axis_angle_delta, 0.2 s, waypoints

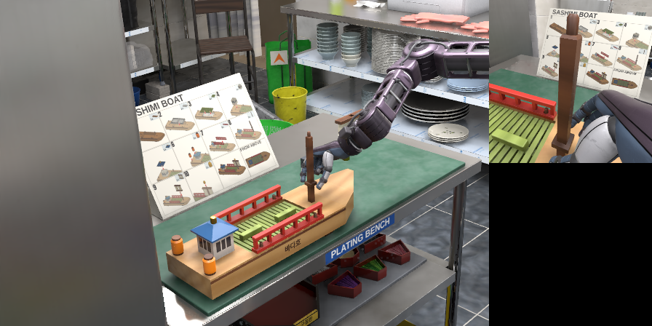R 549 99 945, 21 53 -82, 93 -37 0, 26, tips 13 13 105, 13 66 106, 6 37 62, -9 34 55, -19 34 48. Base. Camera -49 1428 1673, 46 -78 -42, -88 -48 -7

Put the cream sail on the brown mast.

position: -0.3 -0.4 0.2; gripper: 2.6; thumb: 0.0 0.0 0.0; index: 0.0 0.1 0.0; middle: 0.0 0.0 0.0; ring: 0.0 0.0 0.0; little: 0.0 0.0 0.0
